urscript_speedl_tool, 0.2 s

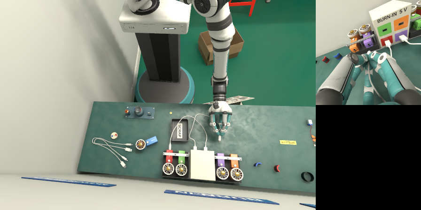R 195 813 182, -6 26 -96, -23 94 27, 1, tips 0 -9 146, 10 -3 147, 6 7 147, -3 7 148, -6 -3 149. Base. Camera 1681, -12 92 38, 99 13 0

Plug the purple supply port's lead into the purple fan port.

speedl(in_tool([-0.006, 0.022, 0.079, 0.23, 0.07, 0.69]), a=5)
rq_move(255)
set_thumb([0.000, 0.000, 0.000])
set_index([0.000, 0.000, 0.000])
set_middle([0.000, 0.000, 0.000])
set_ring([0.000, 0.000, 0.000])
set_little([0.000, 0.000, 0.000])
set_base([0.000, 0.000, 0.00])
